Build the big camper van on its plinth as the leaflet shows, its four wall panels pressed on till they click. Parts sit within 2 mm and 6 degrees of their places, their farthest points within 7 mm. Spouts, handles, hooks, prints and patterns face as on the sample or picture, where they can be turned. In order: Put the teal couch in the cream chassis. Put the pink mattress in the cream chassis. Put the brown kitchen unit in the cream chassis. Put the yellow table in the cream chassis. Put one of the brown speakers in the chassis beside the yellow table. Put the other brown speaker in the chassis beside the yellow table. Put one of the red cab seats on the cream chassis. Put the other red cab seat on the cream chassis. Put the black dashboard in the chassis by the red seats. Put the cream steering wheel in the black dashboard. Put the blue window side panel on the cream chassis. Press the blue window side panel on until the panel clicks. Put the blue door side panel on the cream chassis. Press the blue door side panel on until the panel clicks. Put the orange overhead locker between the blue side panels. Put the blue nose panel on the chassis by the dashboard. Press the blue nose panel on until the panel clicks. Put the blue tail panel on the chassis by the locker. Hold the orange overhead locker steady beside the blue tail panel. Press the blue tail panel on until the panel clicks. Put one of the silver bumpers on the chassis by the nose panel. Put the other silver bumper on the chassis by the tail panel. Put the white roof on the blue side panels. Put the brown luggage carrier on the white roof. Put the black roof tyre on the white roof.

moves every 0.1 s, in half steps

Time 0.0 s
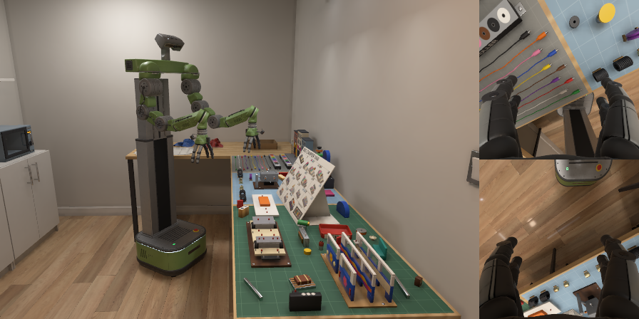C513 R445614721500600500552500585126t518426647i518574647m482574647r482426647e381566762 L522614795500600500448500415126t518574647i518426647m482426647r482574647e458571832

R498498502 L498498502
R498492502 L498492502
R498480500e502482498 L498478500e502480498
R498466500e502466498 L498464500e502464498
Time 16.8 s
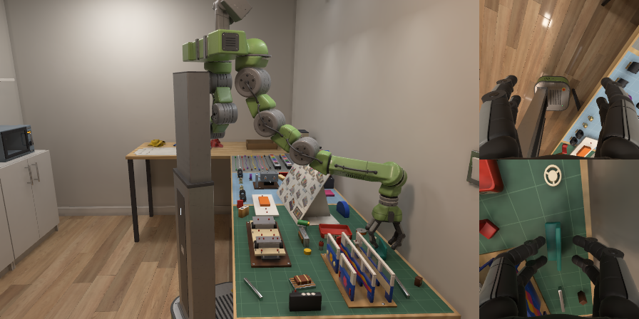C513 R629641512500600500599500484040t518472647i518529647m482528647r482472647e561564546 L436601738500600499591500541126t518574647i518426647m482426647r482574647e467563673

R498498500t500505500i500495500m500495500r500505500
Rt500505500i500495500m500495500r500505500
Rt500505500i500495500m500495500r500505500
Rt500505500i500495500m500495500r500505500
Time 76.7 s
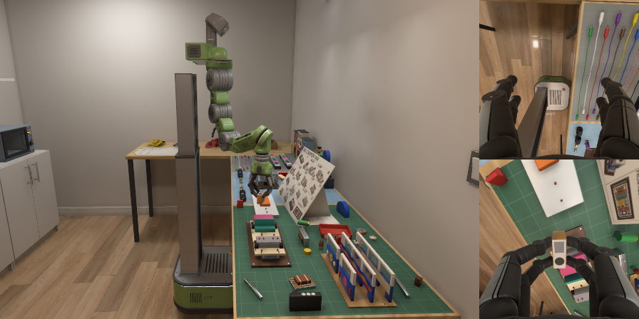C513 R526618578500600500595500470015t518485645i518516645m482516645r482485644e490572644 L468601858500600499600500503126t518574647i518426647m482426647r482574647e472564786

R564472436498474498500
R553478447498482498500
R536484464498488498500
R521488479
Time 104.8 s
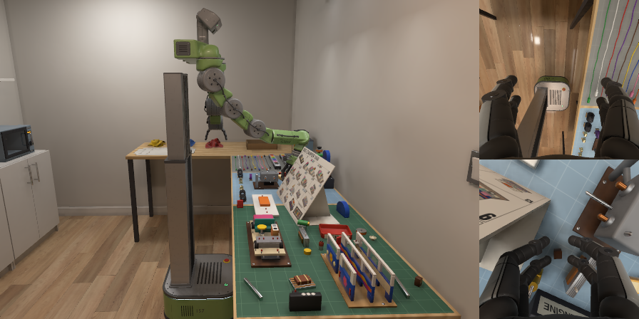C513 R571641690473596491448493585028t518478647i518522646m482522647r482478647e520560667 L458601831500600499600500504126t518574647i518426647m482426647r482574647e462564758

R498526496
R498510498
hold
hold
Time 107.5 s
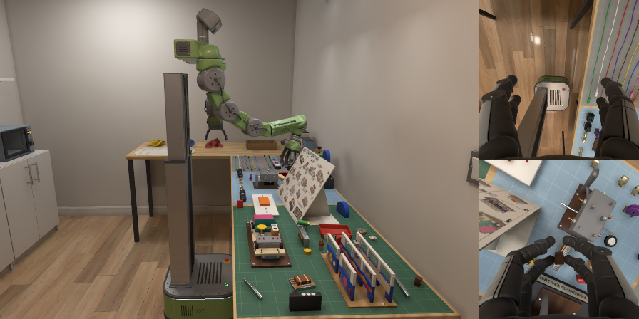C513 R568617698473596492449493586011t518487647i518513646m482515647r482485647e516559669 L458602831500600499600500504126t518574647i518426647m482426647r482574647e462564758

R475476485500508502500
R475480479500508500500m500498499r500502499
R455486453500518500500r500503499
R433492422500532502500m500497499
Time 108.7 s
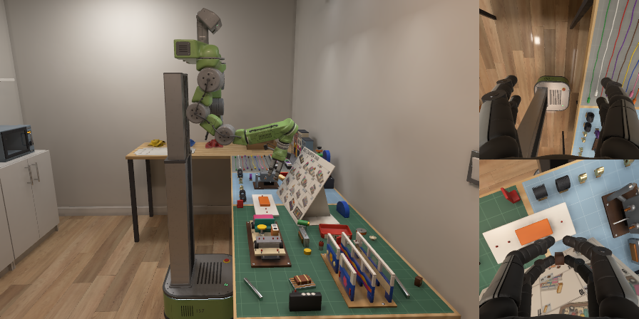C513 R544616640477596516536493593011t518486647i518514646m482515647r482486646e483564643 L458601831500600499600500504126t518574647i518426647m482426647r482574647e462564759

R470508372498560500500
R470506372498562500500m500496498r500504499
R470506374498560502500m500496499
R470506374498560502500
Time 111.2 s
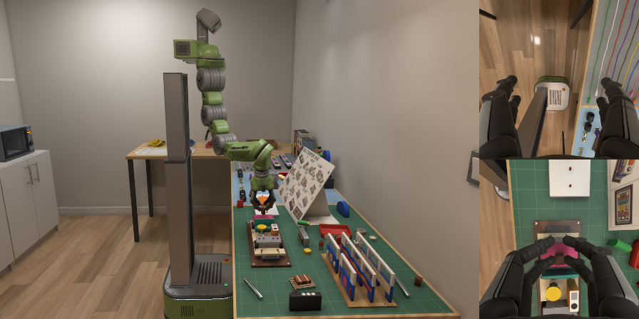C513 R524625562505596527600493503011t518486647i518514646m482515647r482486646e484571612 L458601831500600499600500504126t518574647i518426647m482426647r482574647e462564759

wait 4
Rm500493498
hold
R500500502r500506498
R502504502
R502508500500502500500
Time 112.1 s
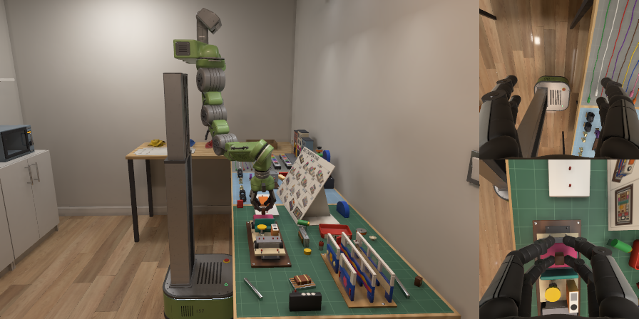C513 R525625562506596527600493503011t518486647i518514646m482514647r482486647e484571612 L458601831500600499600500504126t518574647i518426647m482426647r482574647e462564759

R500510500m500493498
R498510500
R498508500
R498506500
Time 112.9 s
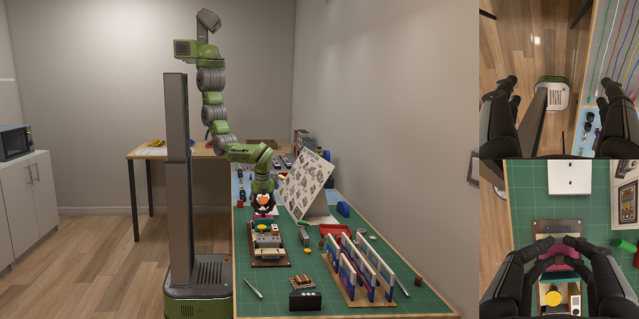C513 R525628562505596527600494503011t518486647i518514646m482514647r482486647e484571612 L458601831500600499600500504126t518574647i518426647m482426647r482574647e462564759

hold
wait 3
R500498500
hold
hold
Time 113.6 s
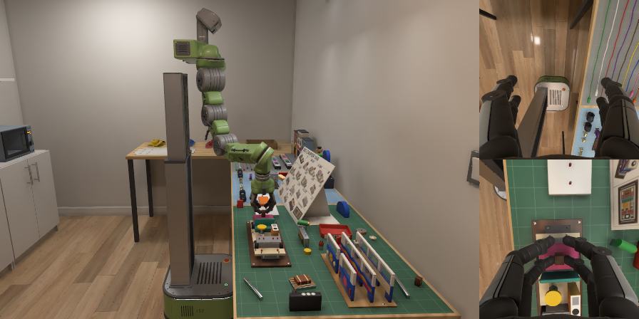C513 R525628562505596527600494503011t518486647i518514646m482514647r482486647e484571611 L458601831500600499600500504126t518574647i518426647m482426647r482574647e462564759

hold
Rt500496500i500504500m500497498r500502498
Rt500493500i500507500m500500498r500498498
Rm500502498r500498498
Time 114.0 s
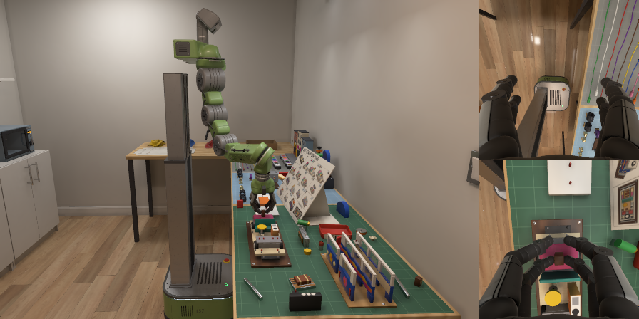C513 R525628561505596527600494503018t518483647i518517646m482514646r482485646e484571611 L458601831500600499600500504126t518574647i518426647m482426647r482574647e462564759

Rm500503499r500497499
Rm500504500r500497500
Rm500504501r500497501
Rm500504502r500497502
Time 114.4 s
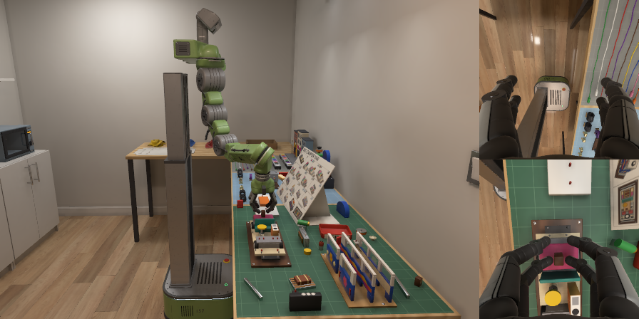C513 R525628561505596527600494503025t518480647i518520647m482518645r482481645e484571611 L458601831500600499600500504126t518574647i518426647m482426647r482574647e462564759

hold
hold
R498486500
R498470500
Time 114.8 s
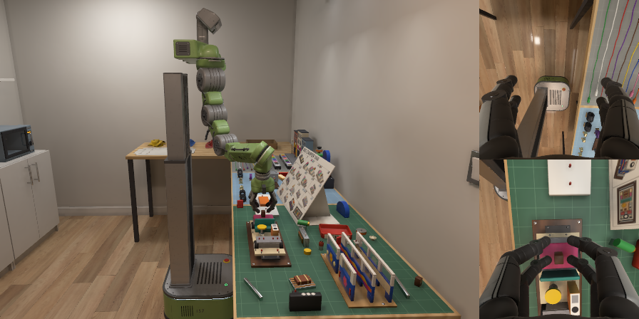C513 R525626561505596527600494503025t518480647i518520647m482521647r482479647e484571611 L458601830500600499600500504126t518574647i518426647m482426647r482574647e462564759

R498468502
R500474502
R500484500
hold
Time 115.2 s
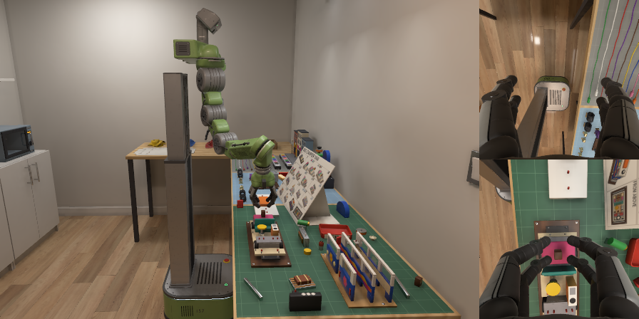C513 R525621561505596527600494503025t518480647i518520647m482521647r482479647e485569611 L458601831500600499600500504126t518574647i518426647m482426647r482574647e462564759

hold
R494498500500502500500
R490496499500508498500
R484494497502528498500
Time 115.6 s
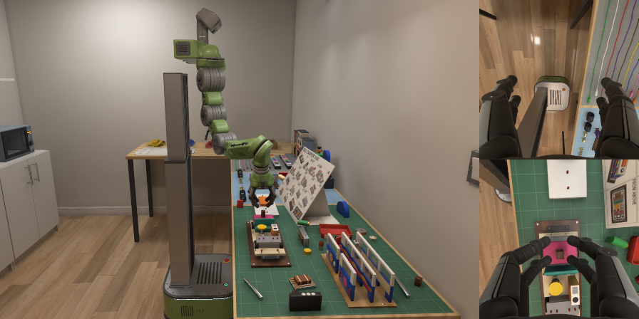C513 R524621561507596527600494497025t518480647i518520647m482521647r482479647e484570611 L458601830500600499600500504126t518574647i518426647m482426647r482574647e462564759

R478492495504552496500
R478492495506564496500
R480494495506568496500
R482494497504568494500
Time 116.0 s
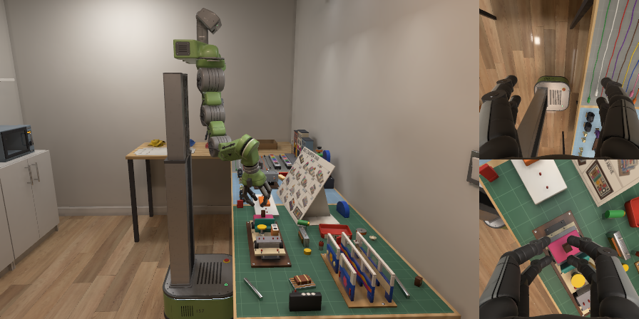C513 R520620560522595524587492452025t518480647i518520647m482521647r482479647e479574614 L458601830500600499600500504126t518574647i518426647m482426647r482574647e462564759

R482494497502568494500
R482494497502568494500
R482494499502568492500
R482494499502568492500
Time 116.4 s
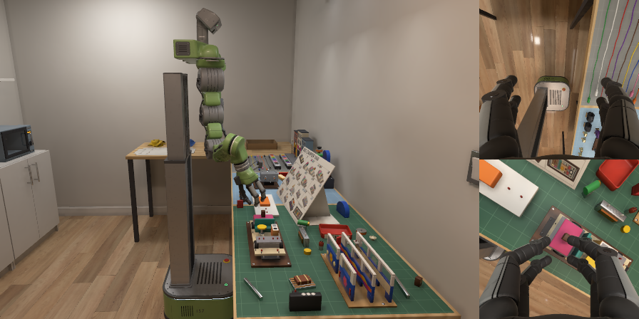C513 R516618559536593509552488416025t518480647i518520647m482521647r482479647e473579623 L458601831500600499600500504126t518574647i518426647m482426647r482574647e462564759

R482494499502568494500
R482494497500564494500
R484494497498558494500
R488496499498542496500
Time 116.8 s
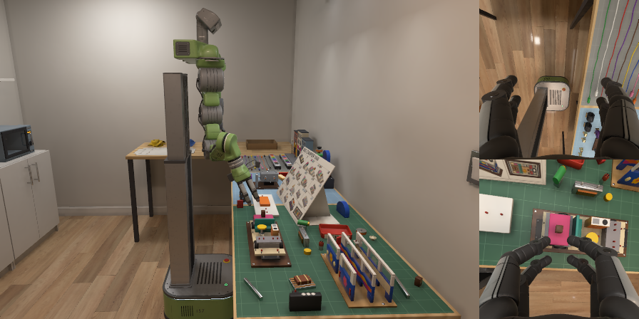C513 R513617558541591491510486401025t518480647i518520647m482521647r482479647e469582633 L458601831500600499600500504126t518574647i518426647m482426647r482574647e462564758

R492498500500524498500
R496498498500512498500
hold
hold
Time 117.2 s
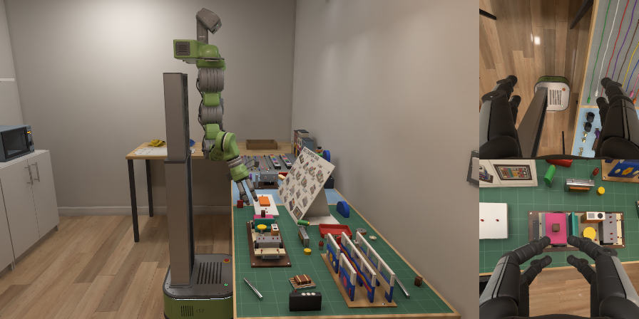C513 R512616557541591488502486401025t518480647i518520647m482521647r482479647e468582636 L458601831500600499600500504126t518574647i518426647m482426647r482574647e462564759

hold
R502492504500494500500t500495500i500505500m500505500r500495500
R508484506500484500500t500489500i500511500m500511500r500489500
R521480509502464500500t500485500i500516500m500515500r500485500
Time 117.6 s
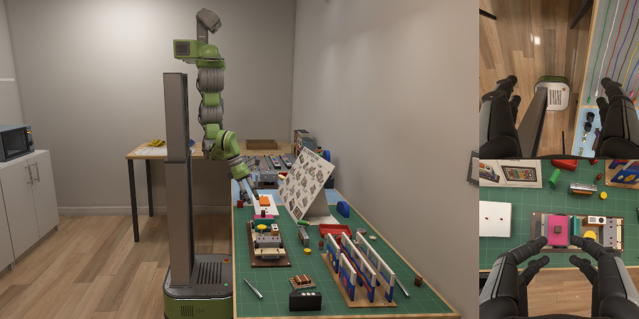C513 R514614559541591492511486402039t518472647i518527647m482527647r482473647e469582635 L458601831500600499600500504126t518574647i518426647m482426647r482574647e462564759

R531480512502444500500t500483500i500517500m500517500r500483500
R533480512502432500500
R533482512504430500500i500507500
R533482512504434500500
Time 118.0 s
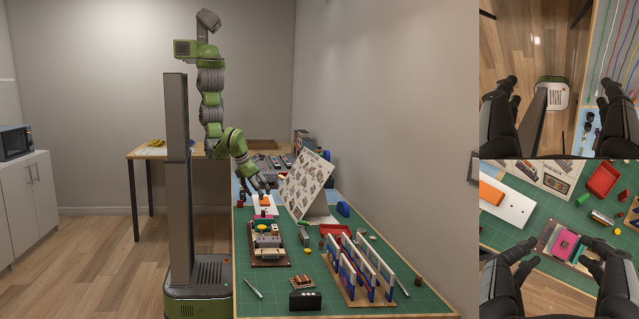C513 R521610562540591514555488418067t518458647i518541647m482541647r482459647e472579624 L458601831500600499600500504126t518574647i518426647m482426647r482574647e462564759

R533482514502438500500
R527484512502454500500
R519488509500472500500
R508494504500488500500
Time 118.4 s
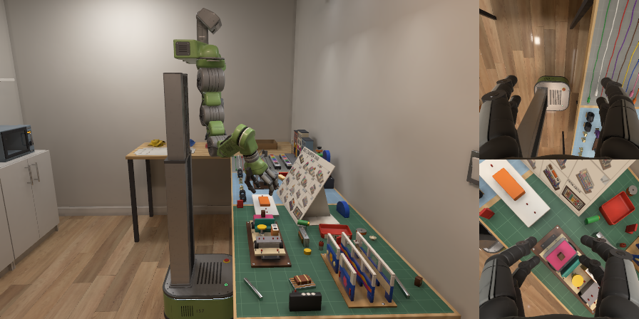C513 R526608564534591525577489437068t518458647i518542647m482542647r482458647e477574617 L458601830500600499600500504126t518574647i518426647m482426647r482574647e462564759

R500498502
hold
hold
B500499500
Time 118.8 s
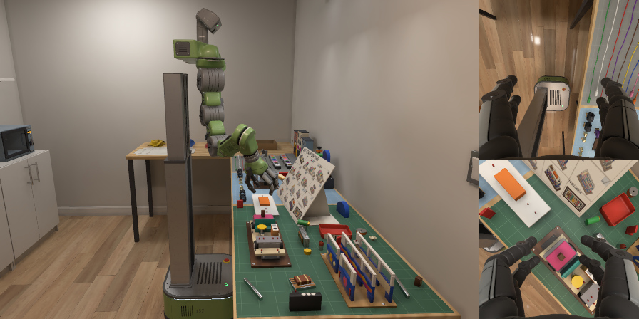C513 R526608564534590526577489437068t518458647i518542647m482542647r482458647e477573616 L458601831500600499600500504126t518574647i518426647m482426647r482574647e462564759

B499496500
B497489500
B495481500
B494473500
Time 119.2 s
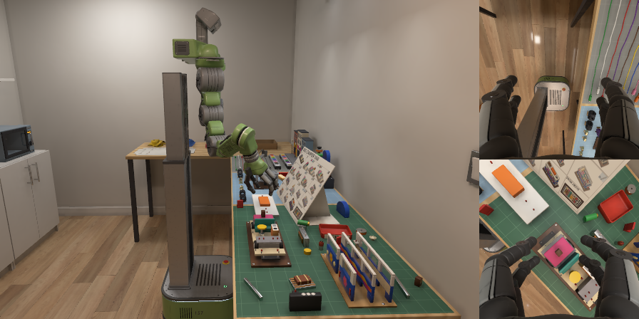C513 R525607560534591525577489437068t518458647i518542647m482542647r482458647e476573612 L457602826500600499600500504126t518574647i518426647m482426647r482574647e461564754

B492466500
B491459500
B489454501
B488449501
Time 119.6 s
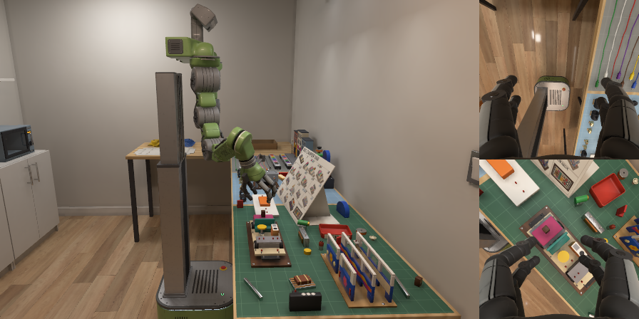C513 R521608540534591526577489437068t518458647i518542647m482542647r482458647e473573595 L453601807500600499600500504126t518574647i518426647m482426647r482574647e458564737

B487445500
B487441500
B486439500
B485437501
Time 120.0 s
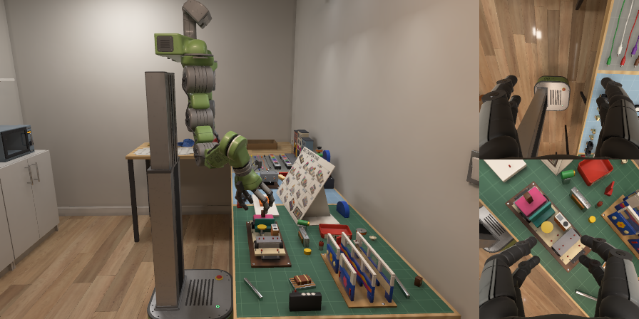C513 R516608515534591526577489437068t518458647i518542647m482542647r482458647e468573570 L447601781500600499600500504126t518574647i518426647m482426647r482574647e453564712

B485437501
B485438501
B486439500
B487442500
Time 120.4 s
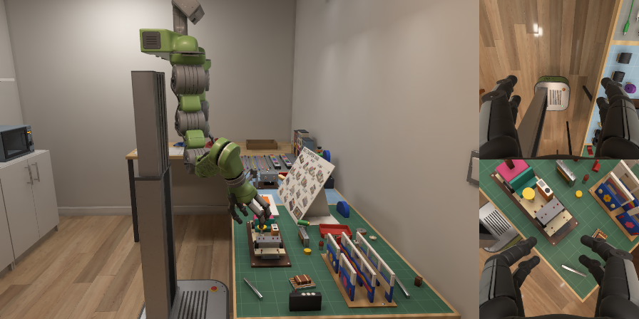C513 R511608487534590526577489438068t518458647i518542647m482542647r482458647e462573543 L441601753500600500600500504126t518574647i518426647m482426647r482574647e447564685

B487446500
B488450500
B489455500
B491461501
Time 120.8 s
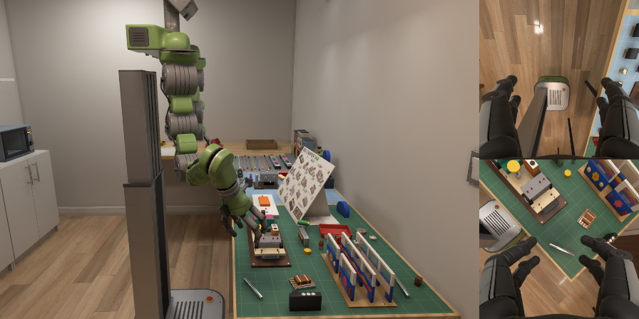C513 R506608466534590526577489438068t518458647i518542647m482542647r482458647e458573521 L437601732500600500600500504126t518574647i518426647m482426647r482574647e443564663

B493468501
B494475500
B496483500
B498490500
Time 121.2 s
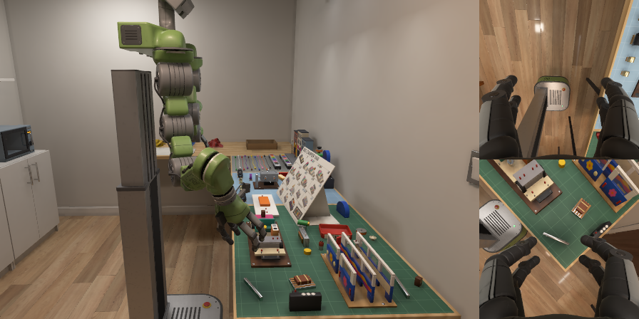C513 R505608456534590526577489438068t518458647i518542647m482542647r482458647e456573510 L435601722500600500600500505126t518574647i518426647m482426647r482574647e440564652

hold
hold
hold
hold
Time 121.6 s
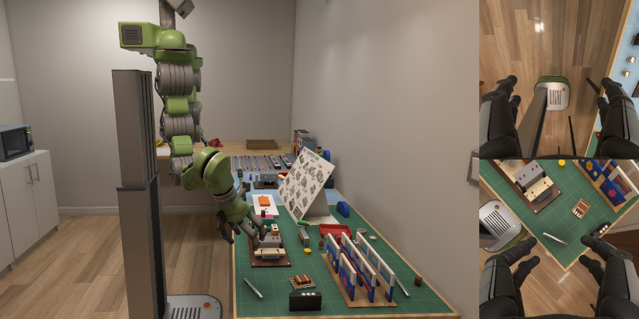C513 R505608457534591526577489438068t518458647i518542647m482542647r482458647e456573509 L435602723500600499600500505126t518574647i518426647m482426647r482574647e440564651

hold
hold
R503506510500490500500
R510510527500478500500
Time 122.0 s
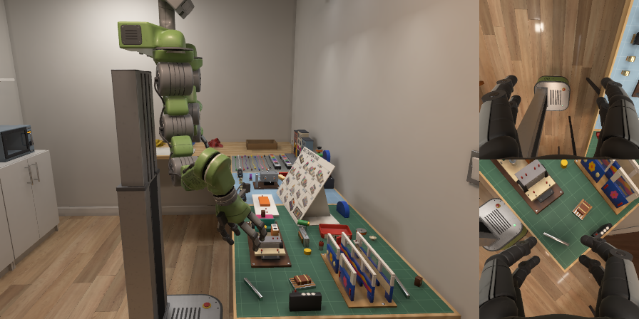C513 R505609458532590528581489442068t518458647i518542647m482542647r482458647e456573509 L435601722500600500600500505126t518574647i518426647m482426647r482574647e440564650

R517518549502460500500
R522524563502444502500
R524528567502434502500
R524526563502432502500
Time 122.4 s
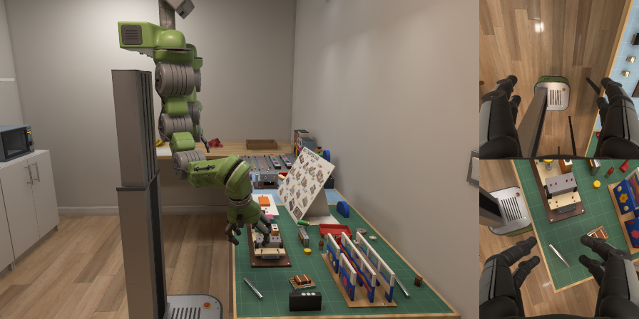C513 R510614471517590540598491480068t518458647i518542647m482542647r482458647e459569511 L435601723500600499600500505126t518574647i518426647m482426647r482574647e440564650

R521524557502432500500
R521524555500432500500
R519524555500432502500
R517522553500432502500
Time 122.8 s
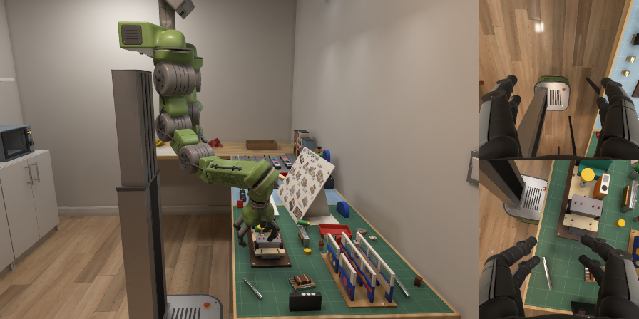C513 R513619484494590543595492530068t518458647i518542647m482542647r482458647e465564513 L435601722500600499600500505126t518574647i518426647m482426647r482574647e440564650

R517520553500432502500
R517518553500432502500
R515516553500432502500
R513512553500432502500
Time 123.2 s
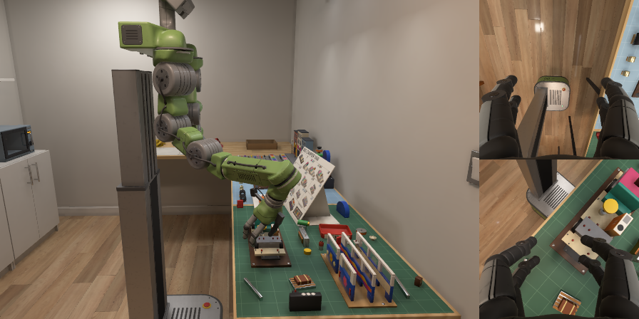C513 R517623495472590534568493573068t518458647i518542647m482542647r482458647e471560517 L435601722500600499600500505126t518574647i518426647m482426647r482574647e440564650

R511510553500432502500
R509508556500432500500
R509504556498432500500
R507502556498432500500
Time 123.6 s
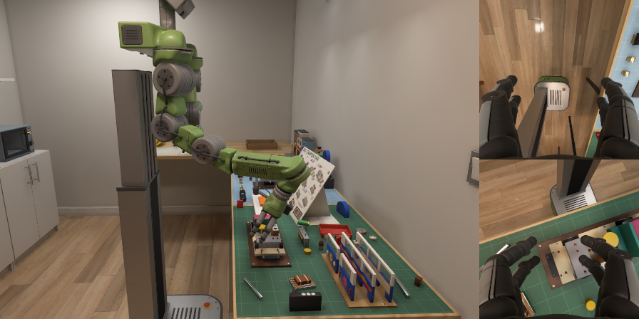C513 R519625506458590514522495597068t518458647i518542647m482542647r482458647e474558524 L435601723500600499600500505126t518574647i518426647m482426647r482574647e440564650

R505500556498434502500
R505500558500434502500
R505496558500432500500
R503496556498432500500
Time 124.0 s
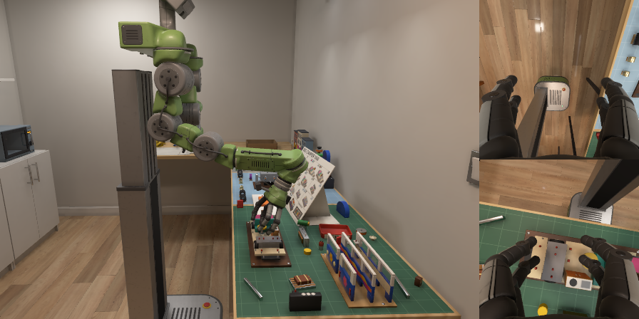C513 R520625518456589490472496596068t518458647i518542647m482542647r482458647e473557532 L435601723500600499600500505126t518574647i518426647m482426647r482574647e440564650

R503492558498432500500
R503490558498434500500
R504486560498434498500
R504484560500432498500
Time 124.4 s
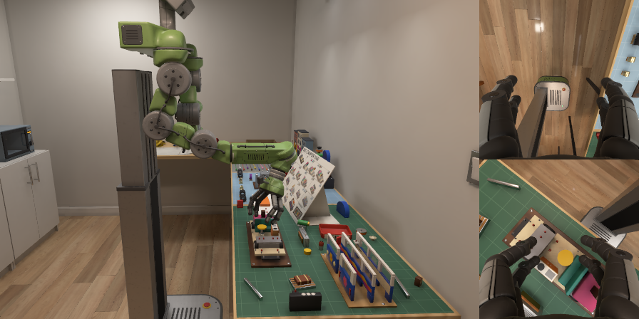C513 R522622530467589468428498570068t518458647i518542647m482542647r482458647e468556539 L435601723500600499600500505126t518574647i518426647m482426647r482574647e440564650

R504482560500432500500
R506480562498432500500
R506476568498432498500
R506474570500434498500e475480512 Le500502500
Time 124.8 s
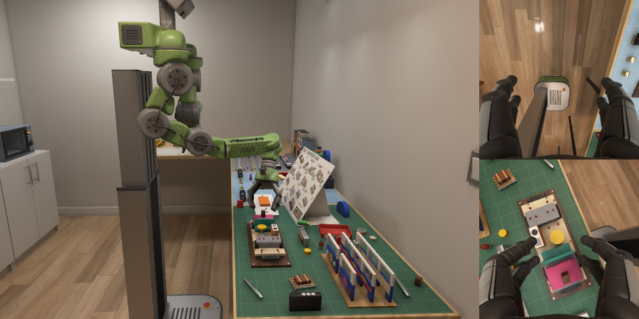C513 R524617545488588455403500525068t518458647i518542647m482542647r482458647e461555543 L435602723500600499600500505126t518574647i518426647m482426647r482574647e440564650

R504478566500442500500
R503488558500454500500
R502504534502474498500
R501514510
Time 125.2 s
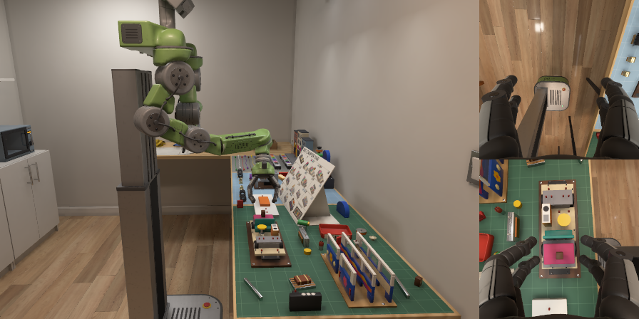C513 R525616555502588453400500497068t518458647i518542647m482542647r482458647e458553545 L435602723500600499600500505126t518574647i518426647m482426647r482574647e440564651

R500512498
R500504496500500500500
hold
hold
hold
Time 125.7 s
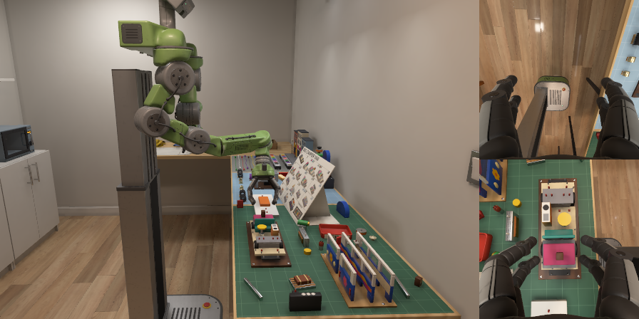C513 R525617555502588453400500497068t518458647i518542647m482542647r482458647e458554545 L435602723500600499600500505126t518574647i518426647m482426647r482574647e440564651

R500518496t500505500i500494500m500494500r500505500
R500538494t500511500i500489500m500489500r500511500
R500542494502500500500t500512500i500488500m500488500r500512500
R500532496502498500500t500512500i500488500m500488500r500512500
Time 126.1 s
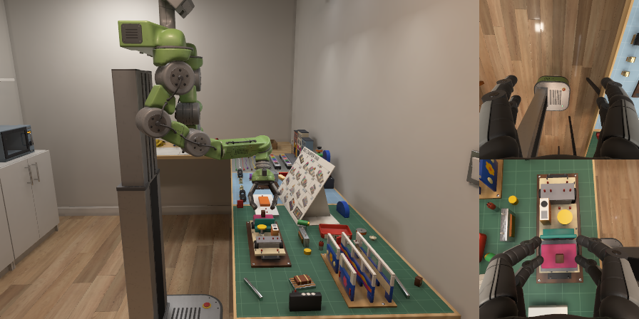C513 R525624554501588453400500497050t518467647i518533647m482533647r482467647e459556545 L435602723500600499600500505126t518574647i518426647m482426647r482574647e440564651

R500516498t500513500i500488500m500487500r500513500
R498506500t500513500i500488500m500487500r500513500
Rt500512500i500488500m500488500r500513500
Rt500504498i500494498m500494498r500506498
